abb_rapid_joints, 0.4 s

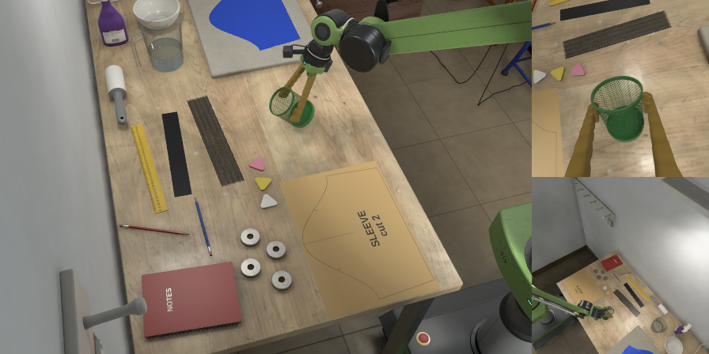R joints 53 28 122 19 77 -56, 582 -576 84, 38 1 -93, 1 -100 0, 82. Torso joints 185. Camera 931 426 1163, -16 -58 -80, -96 27 0
MoveAbsJ [52.9,28.0,122.3,19.0,76.6,-55.9], vmax, fine, tool0;
g_MoveTo 81.9;
Set_torso [184.9];

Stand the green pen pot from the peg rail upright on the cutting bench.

MoveAbsJ [57.5,27.0,128.9,35.9,70.2,-64.7], vmax, fine, tool0;
g_MoveTo 72.5;
